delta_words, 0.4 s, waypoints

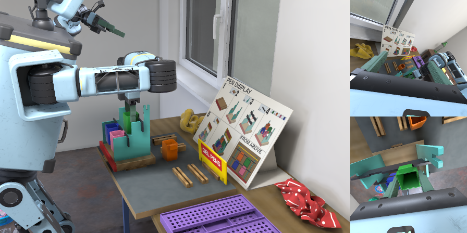R -171 589 1439, 0 100 1, 41 0 -91, 48. L -246 299 1695, 87 31 -37, -23 -40 -89, 110. Base. Camera 804, 0 38 93, 100 -1 0

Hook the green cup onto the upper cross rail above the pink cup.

R left 1 down 19 close 7 L right 0
